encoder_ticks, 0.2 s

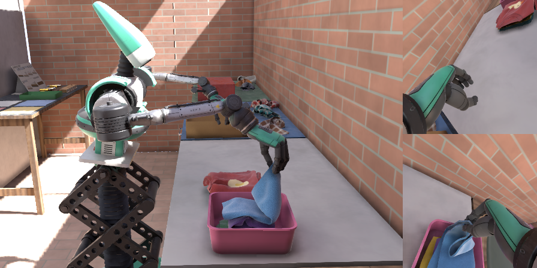R joints 122 84 -109 102 64 -58 43, 559 -464 198, 13 -4 -99, 94 -31 14, 2, tips 18 35 126, 22 52 126, 5 51 125, -13 47 122, -27 49 109. L joints 71 98 -68 117 115 -43 -35, 450 336 140, 10 -9 -99, -73 67 -14, 33, tips 15 -23 124, 21 -70 125, 4 -71 126, -13 -71 122, -28 -73 109. Torso joints 223. Base. Camera 348 -1544 600, 0 96 -27, 100 0 -2
3435,3006,808,3209,2778,1388,2540,2,18,35,126,22,52,126,5,51,125,-13,47,122,-27,49,109,2855,3164,1274,3374,3354,1553,1654,33,15,-23,124,21,-70,125,4,-71,126,-13,-71,122,-28,-73,109,223,0,0,2048

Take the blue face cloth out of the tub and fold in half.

3429,2969,814,3151,2820,1389,2500,0,20,79,103,18,28,114,5,40,120,-12,47,121,-27,49,109,2855,3164,1274,3373,3354,1553,1654,33,15,-22,125,21,-71,125,4,-71,126,-12,-70,122,-28,-73,109,223,0,0,2048
